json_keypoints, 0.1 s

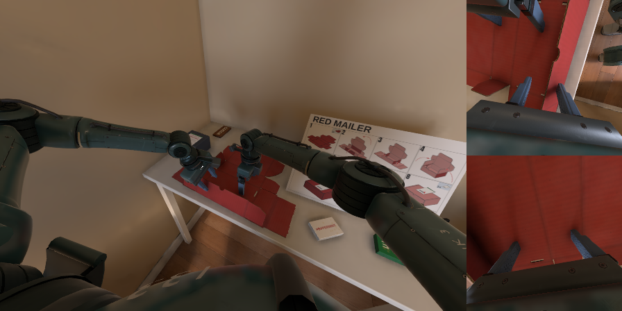R 522 77 15, 0 0 -100, 97 -24 0, 101. L 453 211 56, 24 -23 -94, -92 24 -29, 51. Base. Camera 107 22 508, 73 21 -65, 27 -96 0
{"right": {"points": [522.1, 76.3, 134.7, 463.5, 91.5, 14.6, 581.1, 62.2, 14.7]}, "left": {"points": [423.9, 239.1, 169.6, 420.0, 220.1, 46.0, 485.1, 202.8, 66.8]}, "base": [0.0, 0.0, 0.000]}

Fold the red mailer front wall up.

{"right": {"points": [520.3, 76.4, 112.9, 460.4, 91.0, -6.8, 579.0, 62.7, -7.5]}, "left": {"points": [424.0, 238.4, 169.8, 404.8, 230.6, 46.5, 472.0, 212.5, 57.2]}, "base": [-0.2, 0.0, 0.000]}
